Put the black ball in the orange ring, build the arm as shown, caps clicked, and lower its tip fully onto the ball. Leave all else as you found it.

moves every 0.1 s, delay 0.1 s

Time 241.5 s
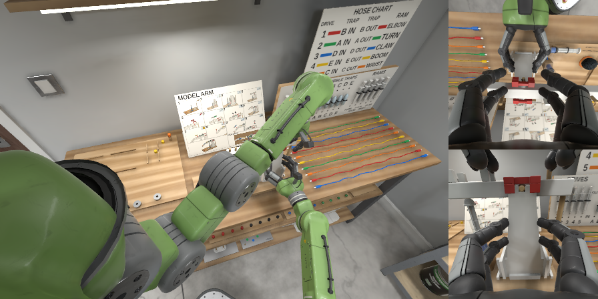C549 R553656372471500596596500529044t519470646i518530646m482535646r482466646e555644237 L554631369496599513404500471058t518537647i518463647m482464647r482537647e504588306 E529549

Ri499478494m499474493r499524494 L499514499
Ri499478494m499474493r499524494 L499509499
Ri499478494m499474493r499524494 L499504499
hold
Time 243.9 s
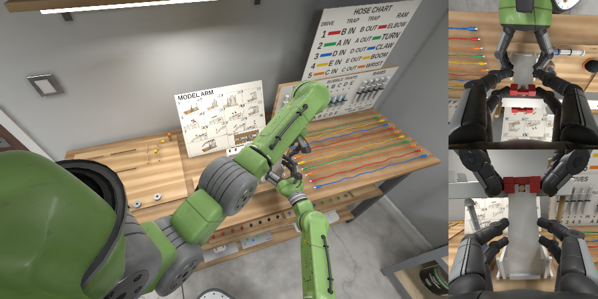C549 R553656372471500596596500529044t519470646i518530646m482535646r482465646e555644237 L554636369496599513404500471039t518527646i518473647m482470647r482530647e504591306 E529549

L499495499m500508498r500494498
hold
Lm500509498r500493498
hold
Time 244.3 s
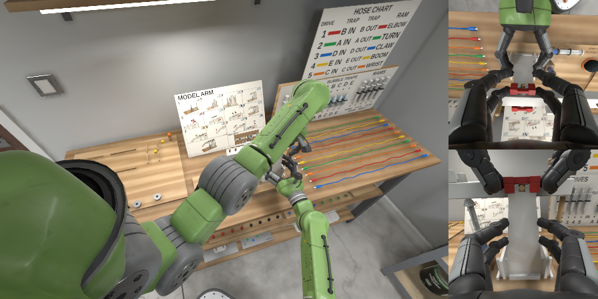C549 R553656372471500596596500529044t519470646i518530646m482535646r482465646e555644236 L553635369496599513404500471039t518527646i518473647m482470647r482529647e504591306 E529549

Lm500509497
Lm500510497r500492498
hold
Lm500510497r500491498
Lm500511497
hold
L500499499r500490497
L500501499m500512497
L499502498
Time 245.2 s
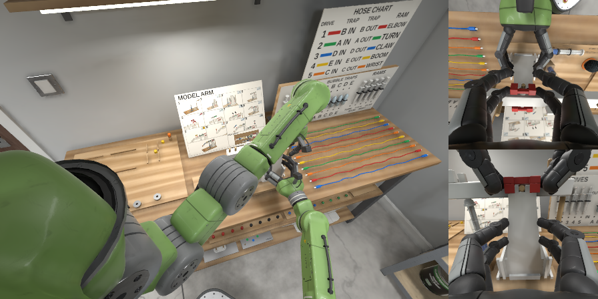C549 R553656372471500596596500529044t519470646i518530646m482535646r482465646e555644236 L554636369496599513404500471039t518527646i518473647m482471647r482529647e504591306 E529549

L499502498r500489497
Lm500513496
Lr500489498
hold
Lr500488498
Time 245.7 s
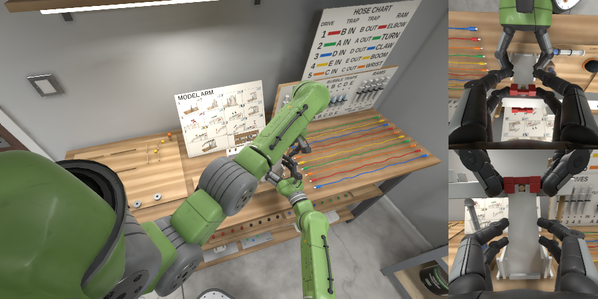C549 R553656372471500596596500529044t519470646i518530646m482535646r482465646e555644237 L554636369496599513404500471039t518527646i518473647m482471646r482529646e504591306 E529549

Rt499512497i500483496m500479495r500520496 L499501499t500503500i500497500m500510497r500491498
Rt500505499i500493499m500492499r500508499 Lt500509500i500491500m500504498r500497499
Rt500499500i500501500m500501500r500499500 Lt500509500i500491500m500502498r500500499
Ri500501500m500501500r500499500 Lm500501499r500501499
Rt500498500i500501500m500501500r500499500 Lm500500499r500502500
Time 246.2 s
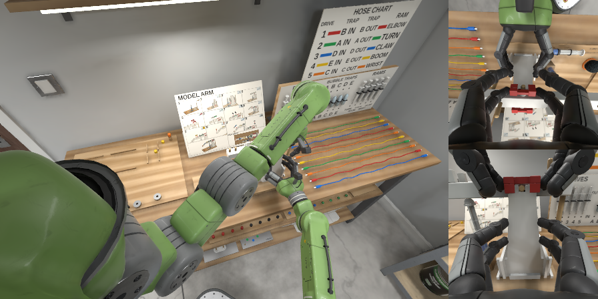C549 R553656372471500596596500529046t519469646i518531646m482536646r482464646e555644237 L554636369496599513404500471052t518534646i518466647m482470645r482530646e504591306 E529549

Rt500498500i500502500m500502500r500498500 Lm500499500r500503500
Rt500494500i500506500m500505500r500495500 Lm500498501r500504501
Rt500490500i500511500m500509500r500490500 Lm500497501r500505501
Ri500509500m500506500r500493500 Lm500496501r500504501
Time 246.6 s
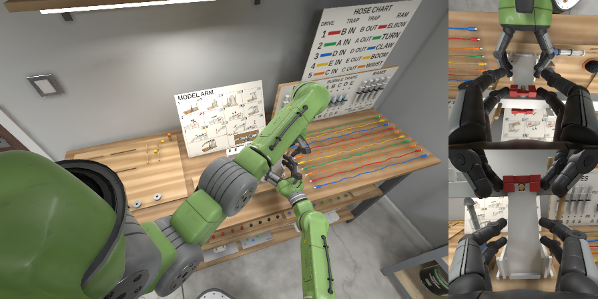C549 R553656372471500596596500529055t519464646i518535646m482540646r482460646e555644236 L554637369496599513404500471057t518537646i518464647m482468646r482533646e504591306 E529549

Rt499495500m500502500r500498500 Lm500496501
Rm500499500
R500499498 L500497499t500498500i500502500m500502500r500498500
R504499485t500499500 L499482497t500492500i500508500m500509500r500492500
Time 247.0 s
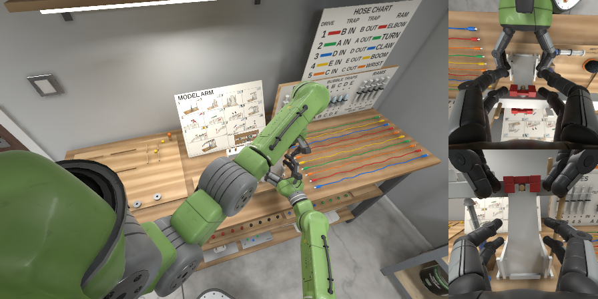C549 R553656372471500596596500529069t518458646i518542646m482544647r482456646e555644236 L554637369496599513404500471057t518537646i518464647m482464647r482536647e504591306 E529549

R510497472501500498500 L496465495500498500500t500488500i500512500m500512500r500488500e501482501
R524486473503498491500e499499485 L481459496500491499500t500488500i500512500m500512500r500488500e493483501
R538472483506496482500e507497499 L462462499500483499500t500492500m500507500e483487500
R546464492508495477500e513496512 L449473507499481499500t500496499i500507498m500507498r500493498e477493501
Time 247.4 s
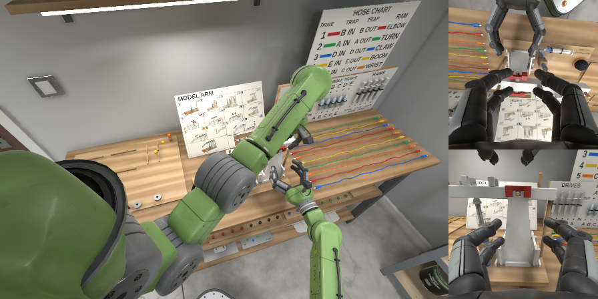C549 R560653363470500595595491530070t518457646i518543646m482543647r482456646e555645230 L548624368496599513407502462033t518524646i518475647m482476647r482525647e502587306 E529549

R548459497509495474500e518494518 L443483514499482498500t500499500i500502500m500501500r500498500e475498504
R547457498509496473500e521492520 L441493519499485498500t500499500i500502500m500502500r500498500e474502506
R545454497509497473500e524490520 L442499522499487499500t500493498i500510497m500509497r500490497e475502508
R542451494508497474500e525488520 L443503523499488499500t500497500i500503500m500502500r500498500e477503510
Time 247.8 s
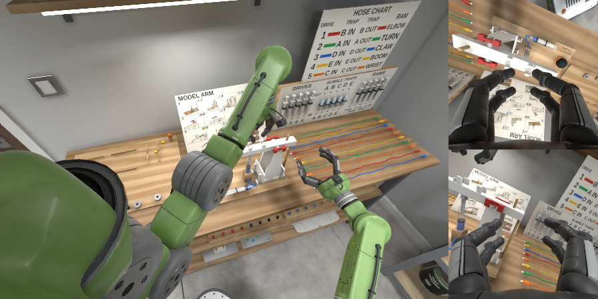C549 R581636360464500593582452532070t518457646i518543646m482543647r482456646e562643235 L524617374497599512420504441027t518521646i518479646m482479646r482521646e491586306 E529549

R539448492507497474500e527485521 L443505522499489499500t500496499i500506498m500506498r500494498e478505512
R537448492506498474500e528483520 L444507522499490499500t500502502i500497502m500497502r500503502
R536447492505499474500e529480519 L445510523500491499500
R535447491504499475500 L445512524500491499500
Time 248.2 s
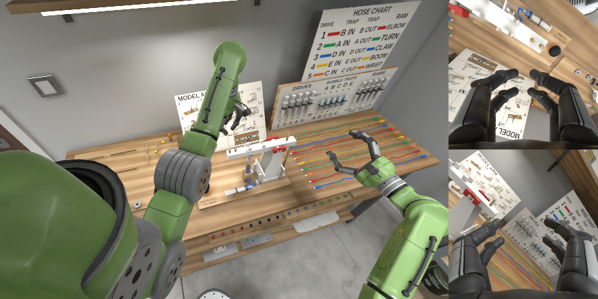C549 R598614358461506592555421528070t518457646i518543646m482543647r482456646e573637244 L500620384497600509430505429019t518518646i518483646m482484645r482517646e481588310 E529549

R535448490503499475500 L446514523500491499500
R537449490502500475500e518484511 L446515522500492499500r500501500e479502515
R538449489500500475500e537466517 L446516521500492499500
R540451488498499475500e540458517 L446518520500491499500
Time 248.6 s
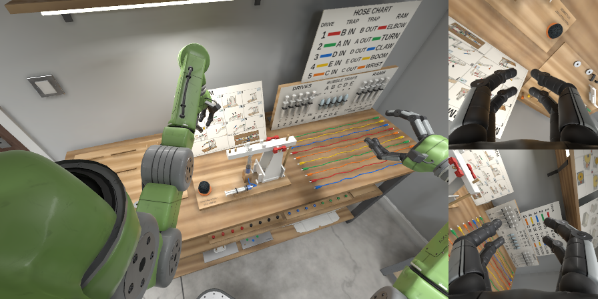C549 R614592353465516593521405524070t518457646i518543646m482543647r482456646e586627251 L476627395499600508440505420022t518519647i518482647m482482646r482519647e471590316 E529549

R542452488498499475500e539455514 L446519518500491499500
R541456488497499476500e535454512 L446521516500491499500
R537460489497499479500 L446522514500491499500
R523475492498499487500 L446524511500491500500
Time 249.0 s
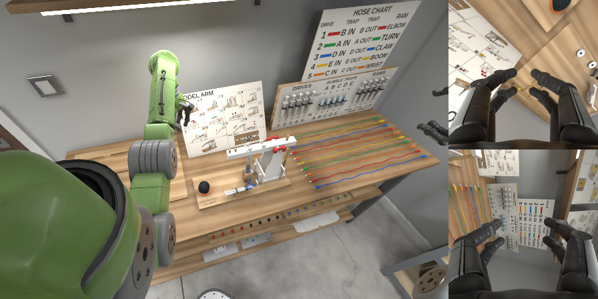C549 R632573349471531591485405527070t518457646i518543646m482543647r482456646e603608257 L453636402500600506452505413022t518519647i518481647m482482646r482519647e461593323 E529549

R508490496499500495500 L446526508500491500500
L446527504500491500500
L447528501500490500500
L448530497500490500500
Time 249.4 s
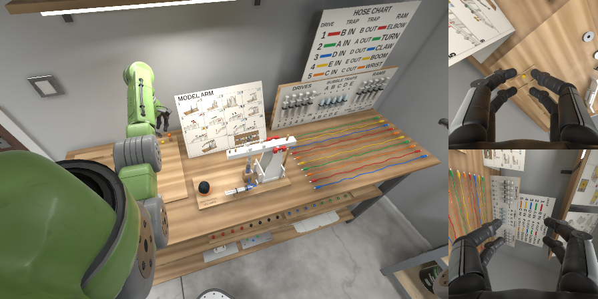C549 R636569348473534590478407529070t518457646i518543646m482543647r482456646e608600258 L429647406501600504464504407022t518519647i518481647m482482646r482519647e449595328 E529549

L450530492500490500500
L452531487500490500500
R500500498 L453532483500490500500
L454532479499490501500
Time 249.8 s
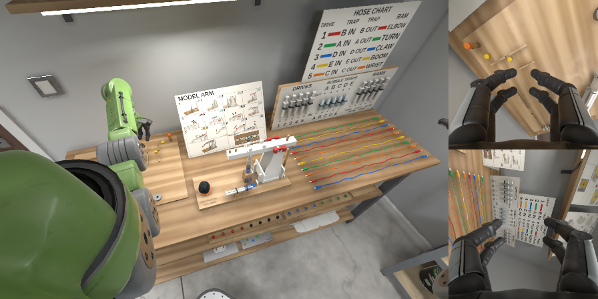C549 R636569348474534590478407529070t518457646i518543646m482543647r482456646e608600258 L408661402502600502479503402022t518519647i518481647m482482646r482519647e438598329 E529549

L456532475499490501500
L459533472499490501500
L462531472499490501500
L476519481500494501500
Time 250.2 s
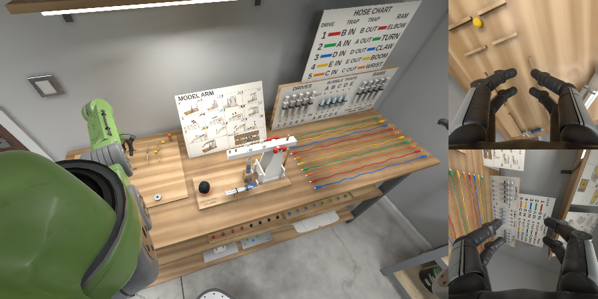C549 R636569348474534590478407529070t518457646i518543646m482543647r482456646e608600258 L389676391501600500494500400022t518519647i518481647m482482646r482519647e429601326 E529549

hold
L501500499
L502499499500500501500
hold
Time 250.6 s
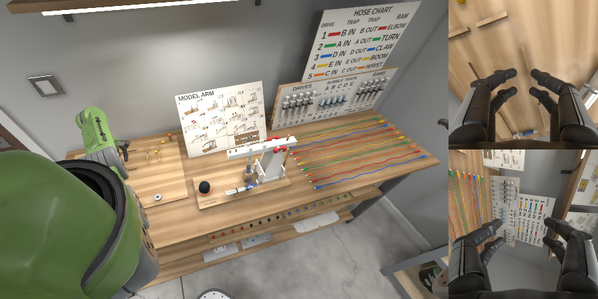C549 R637569348474534590478407529070t518457646i518543646m482543647r482456646e608600258 L385679388501600500498500400022t518519647i518481647m482482646r482519647e426603324 E529549

hold
L501499498
hold
hold
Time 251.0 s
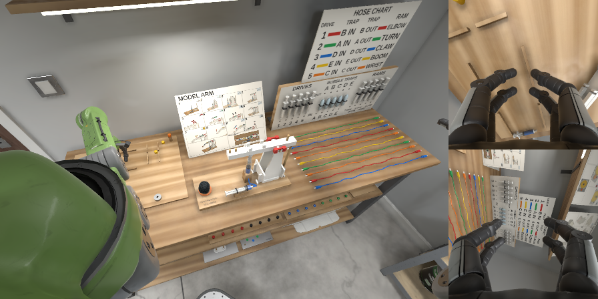C549 R636569348474534590478407529070t518457646i518543646m482543647r482456646e608600258 L385679388500600500498500400022t518519647i518481647m482482646r482519647e426603324 E529549

hold
hold
B502502509
B506504526
B510507543
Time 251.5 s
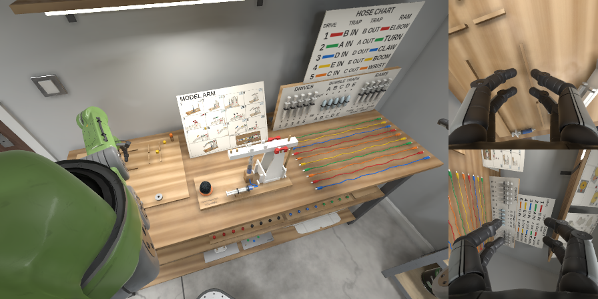C549 R636569348473534590478407528070t518457646i518543646m482543647r482456646e608601257 L384679388500600500498500400022t518519647i518481647m482482646r482519647e427603325 E529549

L499502501 B513510555
B514511560
B513511558
B511509548
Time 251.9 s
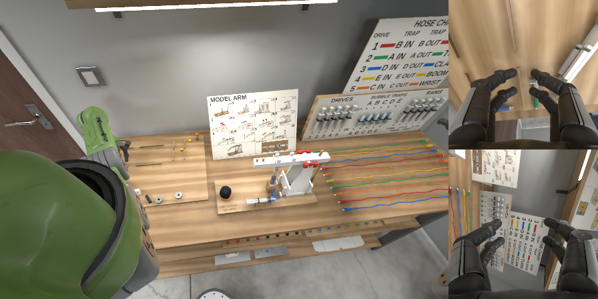C549 R637569348473534590478407529070t518457646i518543646m482543647r482456646e609600254 L385679388500600500498500400022t518519647i518481647m482482646r482519647e428603324 E529549

B507506533
B503502514
hold
hold
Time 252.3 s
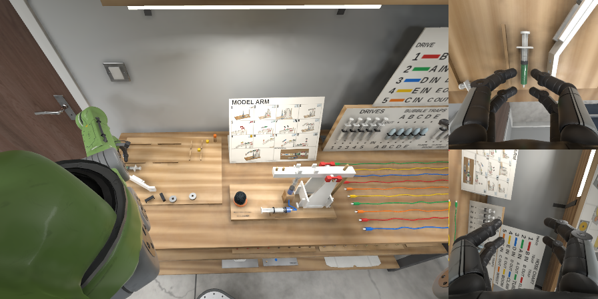C549 R637569347474534590478407529070t518457646i518543646m482543647r482456646e609600257 L385680387501600500498500400022t518519647i518481647m482482646r482519647e427604322 E529549

hold
hold
hold
hold
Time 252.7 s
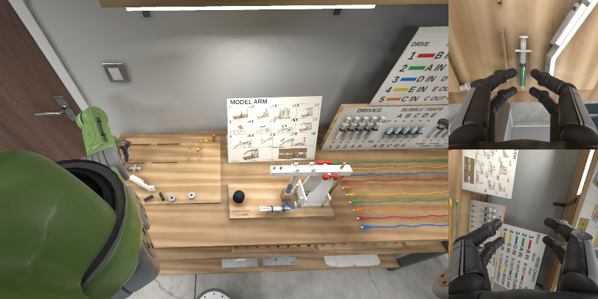C549 R636569348474534590478407529070t518457646i518543646m482543647r482456646e607600258 L385679388500600500498500400022t518519647i518481647m482482646r482519647e426603324 E529549

hold
hold
hold
hold
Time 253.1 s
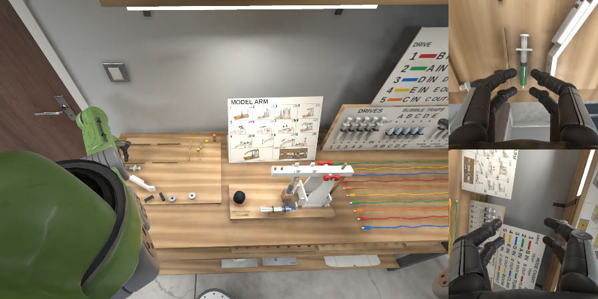C549 R637569348474534590478407529070t518457646i518543646m482543647r482456646e608600258 L385679388500600500498500400022t518519647i518481647m482482646r482519647e426604324 E529549

hold
hold
hold
hold
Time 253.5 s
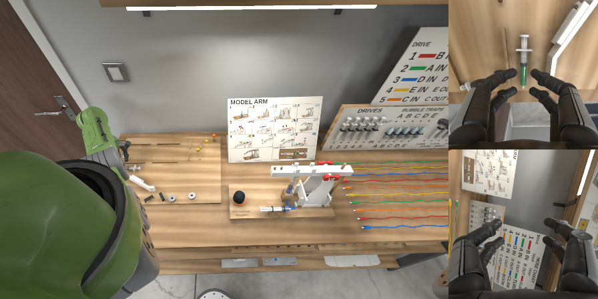C549 R636569348474534590478407529070t518457646i518543646m482543647r482456646e608600258 L385679388500600500498500400022t518519647i518481647m482482646r482519647e426603324 E529549

hold
L500507498
L500517499
L500520499500499500500
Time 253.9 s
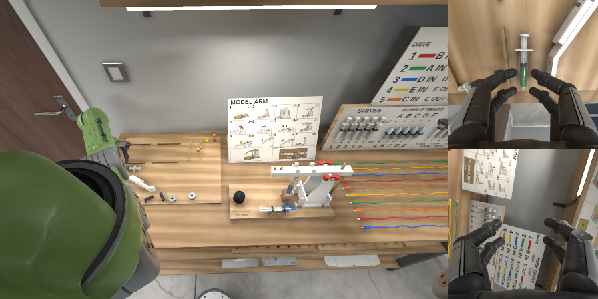C549 R636569348474534590478407529070t518457646i518543646m482543647r482456646e608600258 L385682388500600500498500400022t518519647i518481647m482482646r482519647e426604324 E529549

L500516499
L500509499
hold
L501501498
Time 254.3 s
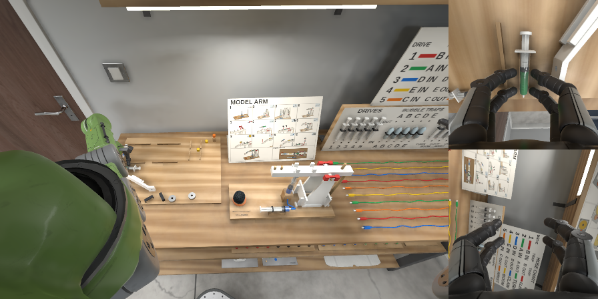C549 R636569348474534590478407529070t518457646i518543646m482543647r482456646e608600258 L384687388501600500499500400022t518519647i518482646m482482646r482519646e425603326 E529549

hold
Lt500496499i500503500m500502500r500498500
Lt500494500i500505500m500504500r500496500
hold
Lt500495500i500505500m500504500r500496500
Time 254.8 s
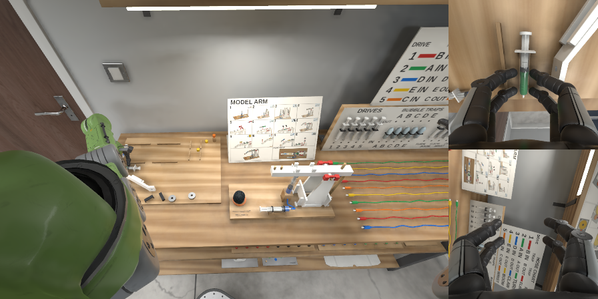C549 R636569348474534590478407529070t518457646i518543646m482543647r482456646e608600258 L384687389500600500499500400017t518516646i518483647m482483646r482518646e425603326 E529549

Lt501500500i500501500m500505500r500495500
Lm500499500
Lt500496498i500505498m500504498r500497498
Lt500492497i500510496m500509496r500492496
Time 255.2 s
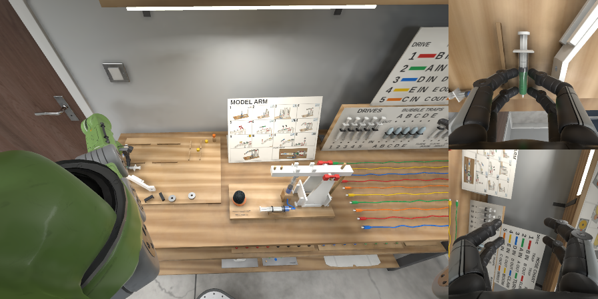C549 R636569348474534590478407529070t518457646i518543646m482543647r482456646e608600258 L384687389500600500499500400015t519515647i518484647m482485647r482514647e425603326 E529549

Lr500493497
Li500509497
hold
hold
L501485498
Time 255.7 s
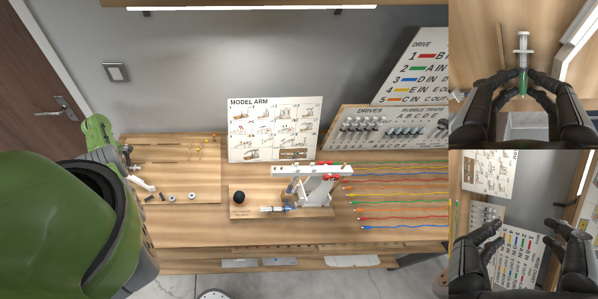C549 R636569348474534590478407529070t518457646i518543646m482543647r482456646e608600258 L384687388500600500499500400012t519513646i518485646m482486646r482514646e425603326 E529549

L505470498500502501500
L522465498500510500500
L542470495500519499500
L553474494500525499500
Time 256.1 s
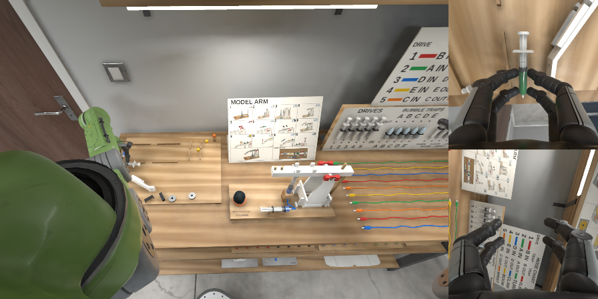C549 R637569348474534590478407529070t518457646i518543646m482543647r482456646e608600258 L389678388500600500492500400012t519513646i518485646m482486646r482514646e429605322 E529549

L558478494500527499500
L559480494499528498500
L559480494499528498500e527506490
L558480495500528498500
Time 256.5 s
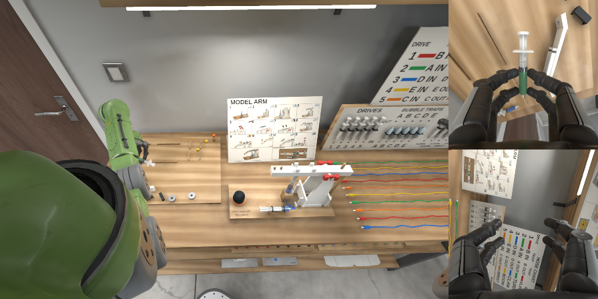C549 R636569348474534590478407529070t518457646i518543646m482543647r482456646e608600258 L412668387501600501455501411012t519513646i518485646m482486646r482514646e442610315 E529549

L558481495500528498500
L558480494500528498500
L559480494500528498500
L559480494500529498500
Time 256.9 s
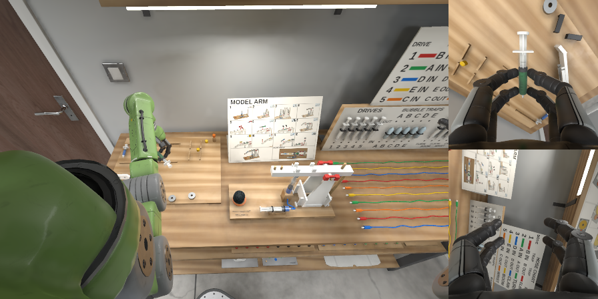C549 R636569348474534590478407529070t518457646i518543646m482543647r482456646e608600258 L437660385502600501423502437012t519513646i518485646m482486646r482514646e454611310 E529549

L559480495500529498500
L558480495500528498500
L558480495500528498500
L558480494501528498500
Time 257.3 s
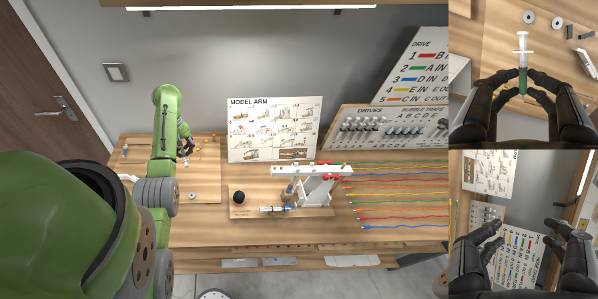C549 R636569348474534590478407529070t518457646i518543646m482543647r482456646e608600258 L462652383504600501404504474012t519513646i518485646m482486646r482514646e463609308 E529549

L559479495501528498500
Re500500501 L558480494501528498500e521482504
R499499499 L557480495501528498500
L557480495502528498500
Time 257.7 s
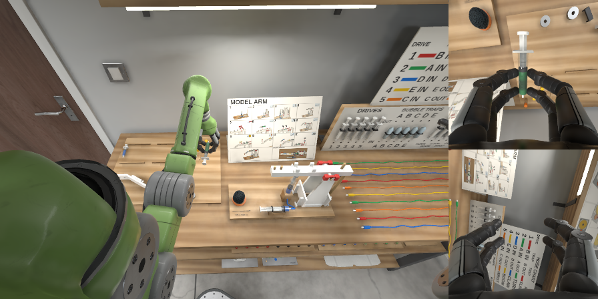C549 R636569348474534590478407529070t518457646i518543646m482543647r482456646e608601258 L488644381506600500401506516012t519513646i518485646m482486646r482514646e472603308 E529549

L557481494502528498500
L557480495502527498500
L557480495502527498500
L556481495502527498500
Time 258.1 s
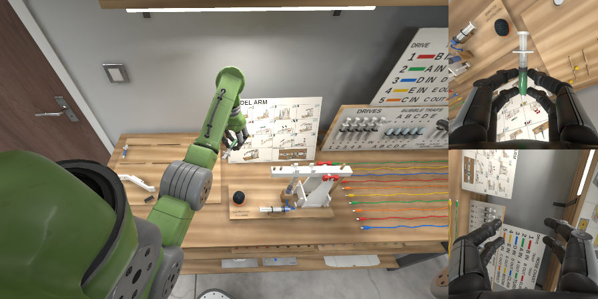C549 R636570348474534590478407529070t518457646i518543646m482543647r482456646e607601258 L513636380507600500417506555012t519513646i518485646m482486646r482514646e482598311 E529549

L556480495503527498500t499494498i501509497m501508498r501493498
L556480495503527498500
L556480494503528498500i501509497m501508497r501492497
L556480495503527498500i501509497m501508497r501492497
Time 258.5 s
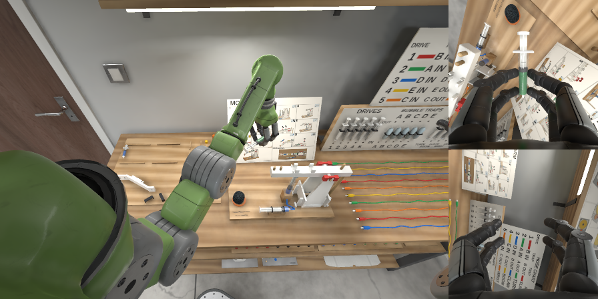C549 R636570348474534590478407529070t518457646i518543646m482543647r482456646e607601258 L539628378509600499446505584012t518513647i518485646m482486646r482514646e495591316 E529549

L556480495504527498500
L555481495504527497500
Re501500501 L549482496503524497500e530475507
L529488497502514498500
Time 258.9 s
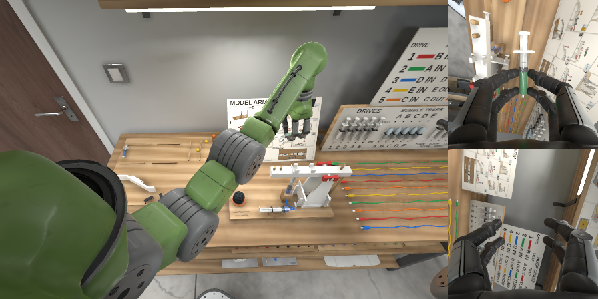C549 R636570348474534590478407529070t518457646i518543646m482543647r482456646e607602258 L564620376510599499485502599012t518513647i518486646m482486646r482514646e510583320 E529549

hold
hold
L496499500501500499500
L497499500501500499500
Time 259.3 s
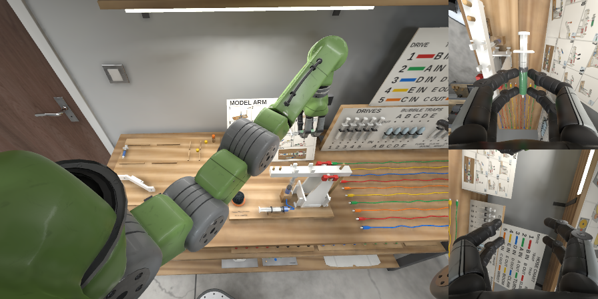C549 R636570348474534590478407529070t518457646i518543646m482543647r482456646e607602258 L571617376511599499498501600012t518513647i518486646m482486646r482514646e514578321 E529549

hold
hold
hold
hold
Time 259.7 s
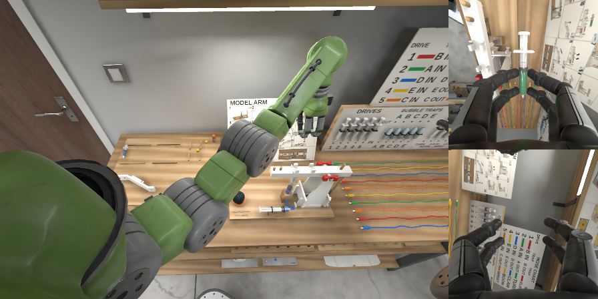C549 R636570348474534590478407529070t518457646i518543646m482543647r482456646e607602258 L572617376512599500498500600012t518513647i518486646m482486646r482514646e514578320 E529549

L496499499i501508497m501507497r501492497
L495499500
L496500500
hold
